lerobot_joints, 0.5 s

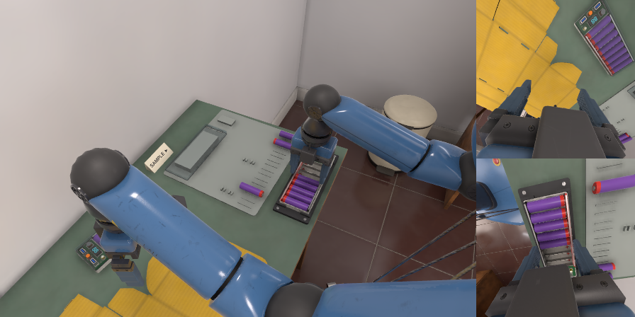R joints 11 -15 119 0 -104 -93, 333 -265 52, 0 0 -100, 99 -14 0, 67. L joints -12 27 86 0 -112 32, 571 110 148, 0 0 -100, 33 -94 0, 94. Torso joints 689. Camera 286 310 717, 26 -62 -74, -93 -35 -3
{"right_j1.pos": 10.9, "right_j2.pos": -15.1, "right_j3.pos": 119.4, "right_j4.pos": -0.1, "right_j5.pos": -104.4, "right_j6.pos": -93.1, "right_grip.pos": 71, "left_j1.pos": -12.3, "left_j2.pos": 26.6, "left_j3.pos": 85.7, "left_j4.pos": -0.2, "left_j5.pos": -112.4, "left_j6.pos": 31.6, "left_grip.pos": 100, "t1.pos": 688.7}

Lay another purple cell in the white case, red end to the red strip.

{"right_j1.pos": 21.4, "right_j2.pos": -2.7, "right_j3.pos": 108.7, "right_j4.pos": 0.0, "right_j5.pos": -105.9, "right_j6.pos": -103.0, "right_grip.pos": 74, "left_j1.pos": -12.3, "left_j2.pos": 26.6, "left_j3.pos": 85.7, "left_j4.pos": -0.3, "left_j5.pos": -112.5, "left_j6.pos": 31.6, "left_grip.pos": 100, "t1.pos": 688.7}
